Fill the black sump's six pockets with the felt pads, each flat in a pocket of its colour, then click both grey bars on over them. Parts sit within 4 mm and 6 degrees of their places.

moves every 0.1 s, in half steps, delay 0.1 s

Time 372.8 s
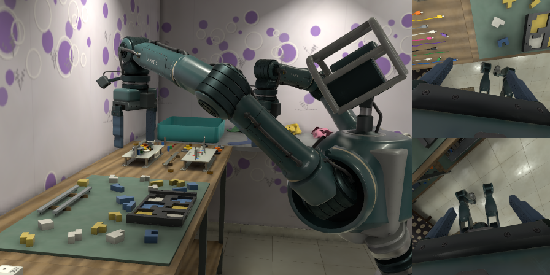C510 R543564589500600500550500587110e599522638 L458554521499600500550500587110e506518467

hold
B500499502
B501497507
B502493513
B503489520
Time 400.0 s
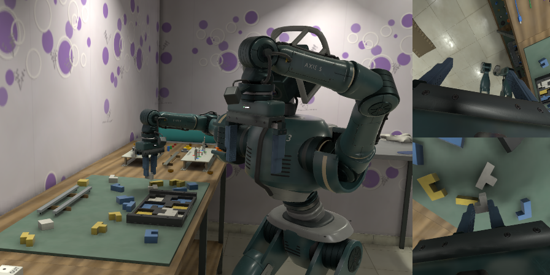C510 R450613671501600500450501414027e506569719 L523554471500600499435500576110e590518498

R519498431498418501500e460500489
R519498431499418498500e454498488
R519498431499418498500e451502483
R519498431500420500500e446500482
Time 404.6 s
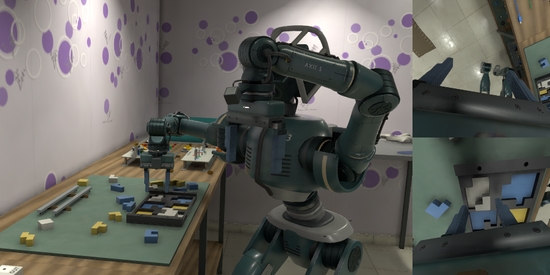C510 R460615631501600500599499512065e477568705 L523554471500600500435500576110e590518498

R492496563500418500500
R491500562500418500500
R492500563501418502500
R493500562501418502500e560508526
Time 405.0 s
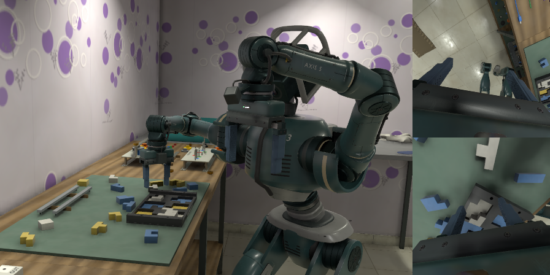C510 R458615644501600500575499566067e490569713 L523554471500600500435500576110e590518498

R493502562501418502500e556510522
R491506559500418500500e554508518
R492508553500418500500e544506513
R494508543501424502500e535502508
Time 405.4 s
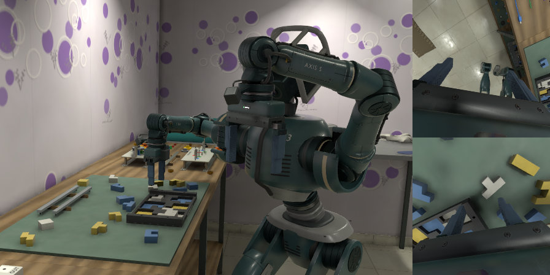C510 R457615658501600500524500597067e502571718 L523554471500600499435500576110e590518498

R496508534501438502500e529506507
R496506521500458500500
R499504508
hold
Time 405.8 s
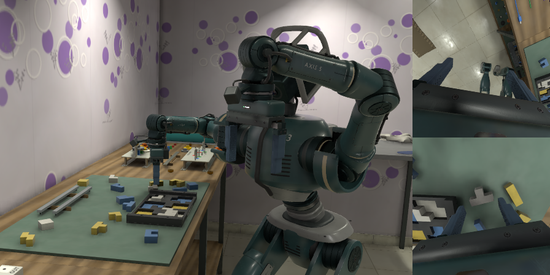C510 R456617664501600500484500599067e506572719 L523554471500600499435500576110e590518498

hold
R500500500
R500510500
R500528500501498502500
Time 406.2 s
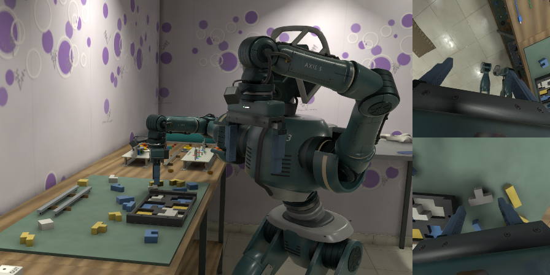C510 R456618664501600500484500599067e506572719 L523554471500600499435500576110e590518498

R500536500
R500524500
R500510500500500500471
R500504500
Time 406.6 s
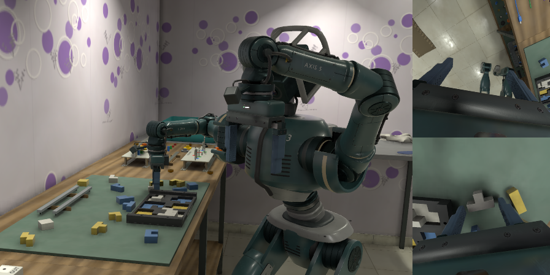C510 R456623664501600501484499599063e507571719 L523554471500600499435500576110e590518498

hold
hold
hold
hold
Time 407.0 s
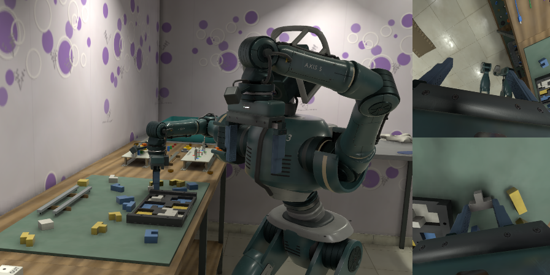C510 R456623664500600501484499599042e507571719 L523554471500600499435500576110e590518498

R500488500
R500460500e497506500
R499450496500510500500e486508496
R498470491500528500500
